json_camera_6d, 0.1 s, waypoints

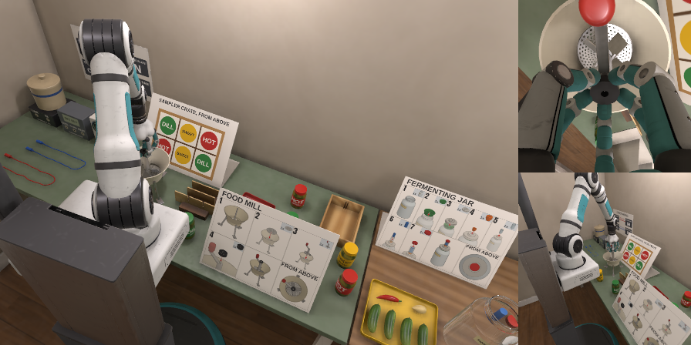R -443 -83 1335, -10 70 71, 97 22 -8, 27, tips 0 -22 147, 20 -7 146, 13 17 147, -13 17 147, -20 -6 146. Base. Camera 1924, 10 -70 -71
{"arm": {"position": [-0.443, -0.083, 1.335], "rotation": [0.213, -0.679, 0.703, 0.972, 0.222, -0.080], "gripper": 0.027, "thumb": [0.000, -0.022, 0.147], "index": [0.020, -0.007, 0.146], "middle": [0.013, 0.017, 0.147], "ring": [-0.013, 0.017, 0.147], "little": [-0.020, -0.006, 0.146]}, "base": [0.000, 0.000, 0.000]}

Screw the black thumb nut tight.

{"arm": {"position": [-0.443, -0.084, 1.335], "rotation": [0.621, -0.511, 0.594, 0.777, 0.500, -0.383], "gripper": 0.013, "thumb": [0.000, -0.009, 0.140], "index": [0.004, -0.001, 0.137], "middle": [0.000, 0.002, 0.136], "ring": [-0.002, 0.004, 0.138], "little": [-0.004, -0.001, 0.137]}, "base": [0.000, 0.000, 0.000]}
